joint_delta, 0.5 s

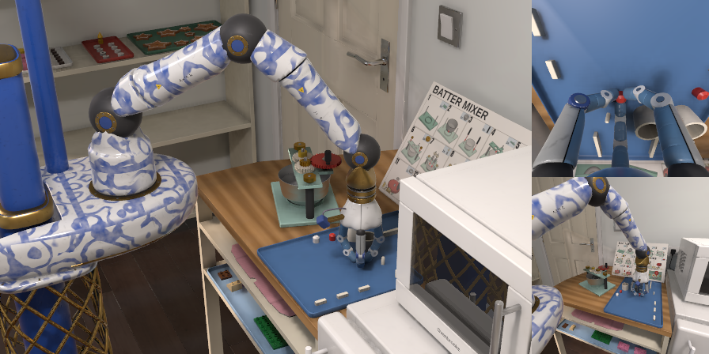R joints 38 53 0 88 -1 39 -96, 473 -324 818, 0 -1 -100, 51 86 -1, 9, tips 0 -12 146, 12 6 145, -11 6 146. Torso joints 564. Base. Camera -266 -1564 1753, 35 82 -45, 91 -41 -4

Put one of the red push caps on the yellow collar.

R490449490513512538499491t500511494i485492491m515492491 B500500500
